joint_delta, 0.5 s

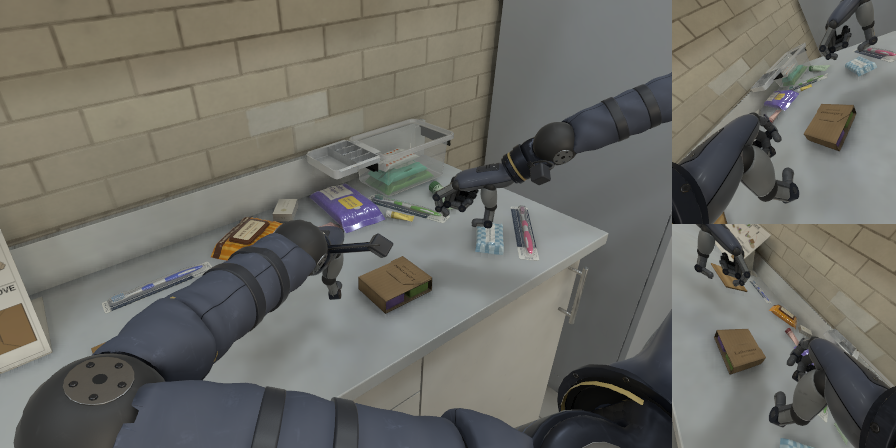R joints 139 45 -146 116 93 -13 31, 534 -140 118, 13 21 -97, 77 59 23, 27, tips 16 18 106, 16 76 107, 6 43 74, -10 40 66, -22 39 60. L joints 119 56 -120 118 78 -30 37, 535 135 114, 15 -22 -96, -78 57 -25, 27, tips 16 -17 106, 16 -76 108, 6 -43 74, -10 -40 66, -22 -39 60. Torso joints 645. Base. Camera -9 444 600, 74 -42 -52, -53 -85 -6

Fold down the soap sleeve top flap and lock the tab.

R496499504497506497494499t501500499i500501501m500500500r500500500l500500500 L498498500498502500499499t501500499i500500499m500500500r500500500l500500500 B500500500
